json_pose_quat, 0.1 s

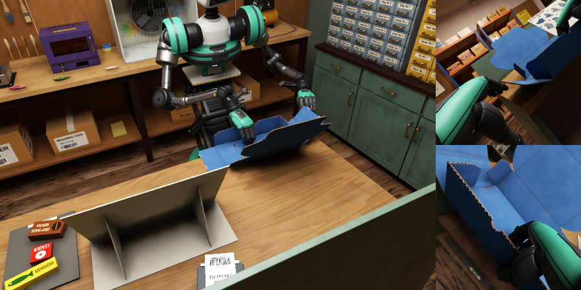R 529 -58 815, 1 1 -100, 94 33 2, 37, tips 16 20 124, 20 75 124, 4 70 124, -13 70 122, -28 73 109. L 504 249 832, 54 -28 -79, -70 37 -61, 96, tips 15 12 123, 21 -105 125, 3 -106 125, -12 -106 121, -28 -104 102. Base. Camera 1532 -554 1584, -77 28 -58, 38 92 -6
{"right": {"position": [0.529, -0.058, 0.815], "rotation": [0.004, 0.578, 0.816, 0.007], "gripper": 0.037, "thumb": [0.016, 0.020, 0.124], "index": [0.020, 0.075, 0.124], "middle": [0.004, 0.070, 0.124], "ring": [-0.013, 0.070, 0.122], "little": [-0.028, 0.073, 0.109]}, "left": {"position": [0.504, 0.249, 0.832], "rotation": [0.169, -0.489, 0.811, -0.274], "gripper": 0.096, "thumb": [0.015, 0.012, 0.123], "index": [0.021, -0.105, 0.125], "middle": [0.003, -0.106, 0.125], "ring": [-0.012, -0.106, 0.121], "little": [-0.028, -0.104, 0.102]}, "base": [0.000, 0.000, 0.000]}

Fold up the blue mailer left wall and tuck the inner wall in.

{"right": {"position": [0.527, -0.061, 0.799], "rotation": [-0.007, 0.576, 0.817, -0.014], "gripper": 0.022, "thumb": [0.016, 0.032, 0.122], "index": [0.020, 0.072, 0.125], "middle": [0.004, 0.071, 0.125], "little": [-0.028, 0.072, 0.109]}, "left": {"position": [0.516, 0.238, 0.852], "rotation": [0.144, -0.417, 0.849, -0.292], "thumb": [0.015, 0.012, 0.124], "middle": [0.003, -0.107, 0.125], "ring": [-0.013, -0.106, 0.121]}}
